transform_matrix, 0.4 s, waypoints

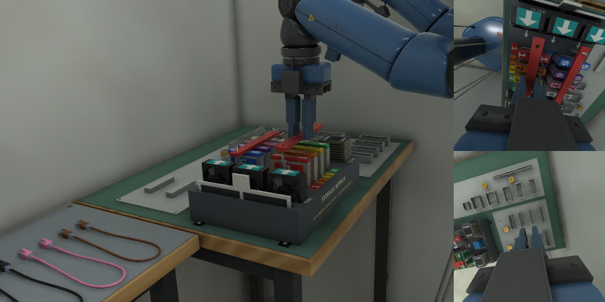R 455 -244 237, 34 -2 -94, -7 -100 0, 13. L 381 119 140, 3 -1 -100, 100 0 3, 17. Base. Camera 48 850 352, 54 -79 -29, -84 -55 -7
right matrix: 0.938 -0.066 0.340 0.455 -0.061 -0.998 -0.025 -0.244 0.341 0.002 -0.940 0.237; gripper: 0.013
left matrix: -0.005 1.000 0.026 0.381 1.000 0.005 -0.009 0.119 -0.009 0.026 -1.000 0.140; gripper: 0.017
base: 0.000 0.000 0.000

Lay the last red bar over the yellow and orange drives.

right matrix: 0.940 -0.059 0.337 0.455 -0.054 -0.998 -0.026 -0.245 0.338 0.006 -0.941 0.237
left matrix: 0.004 1.000 0.004 0.381 1.000 -0.004 0.001 0.120 0.001 0.004 -1.000 0.139; gripper: 0.000
